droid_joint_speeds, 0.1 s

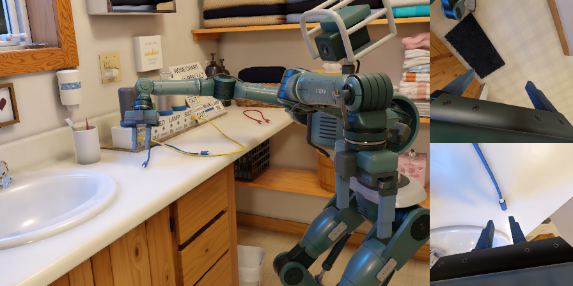R joints 102 28 -102 37 127 -80 -62, 661 -233 70, 17 47 -87, -94 34 0, 32. L joints 114 6 86 81 67 95 91, 355 579 123, 0 0 -100, 0 100 0, 110. Torso joints 255. Base. Camera 747 1157 442, -23 -94 -26, -97 25 -5

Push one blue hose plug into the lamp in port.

[-0.16, 0.16, 0.07, 0.36, -0.03, 0.24, 0.03, 0.71, 0.00, 0.01, 0.01, -0.01, 0.00, 0.00, 0.00, 0.00, 0.001, 0.000, 0.000, 0.00]
